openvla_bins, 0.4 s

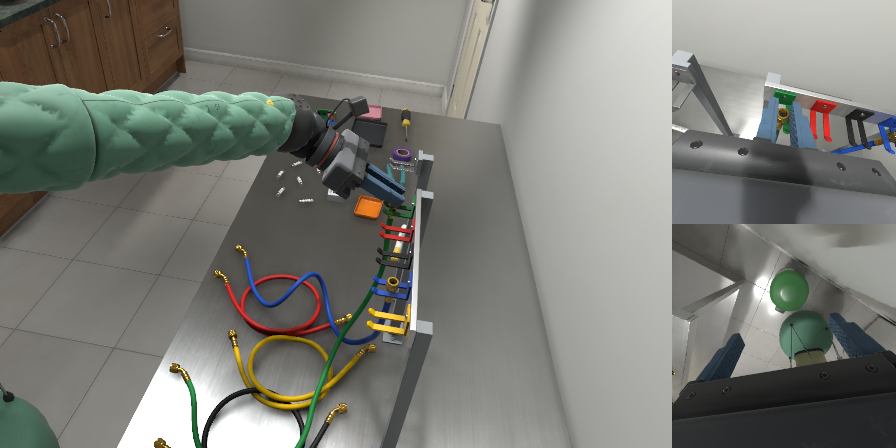R -594 356 442, -9 77 63, -84 28 -46, 110. L 96 -47 800, 83 50 25, -14 62 -78, 16. Camera 818, 9 -77 -63

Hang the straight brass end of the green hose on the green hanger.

128 128 128 128 128 128 255 131 134 132 128 127 128 82
